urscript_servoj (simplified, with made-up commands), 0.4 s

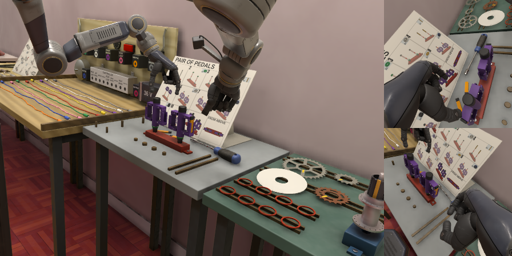R joints 87 74 -114 107 94 -39 -8, 388 -231 167, -18 31 -93, 90 43 -3, 5, tips 17 33 106, 18 61 108, 7 43 74, -10 40 66, -22 39 60. L joints 25 33 -46 88 43 -78 -17, 507 54 171, -10 -8 -99, -70 72 1, 49, tips 15 -3 124, 15 -90 125, 6 -44 74, -10 -40 66, -22 -39 60. Torso joints 693. Base. Camera -272 -741 390, 73 61 -30, 66 -74 9
right: servoj([1.5218, 1.2977, -1.9860, 1.8641, 1.6376, -0.6743, -0.1310])
right: rq_move(242)
right: set_thumb([0.017, 0.033, 0.106])
right: set_index([0.018, 0.061, 0.108])
right: set_middle([0.007, 0.043, 0.074])
right: set_ring([-0.010, 0.040, 0.066])
right: set_little([-0.022, 0.039, 0.060])
left: servoj([0.4422, 0.5775, -0.8111, 1.5384, 0.7519, -1.3568, -0.2914])
left: rq_move(125)
left: set_thumb([0.015, -0.003, 0.124])
left: set_index([0.015, -0.090, 0.125])
left: set_middle([0.006, -0.044, 0.074])
left: set_ring([-0.010, -0.040, 0.066])
left: set_little([-0.022, -0.039, 0.060])
set_torso([0.693])
set_base([0.000, 0.000, 0.0000])

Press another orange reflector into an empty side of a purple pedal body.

right: servoj([1.6112, 1.2596, -1.8943, 1.6935, 1.9975, -1.0030, -0.6494])
right: rq_move(241)
right: set_middle([0.007, 0.044, 0.074])
right: set_little([-0.021, 0.039, 0.059])
left: servoj([0.3051, 0.7564, -0.8125, 1.1503, 0.9708, -1.3500, -0.6028])
left: set_thumb([0.015, -0.004, 0.124])
left: set_index([0.015, -0.091, 0.125])
left: set_little([-0.021, -0.039, 0.059])
set_torso([0.694])
set_base([0.000, 0.000, 0.0001])
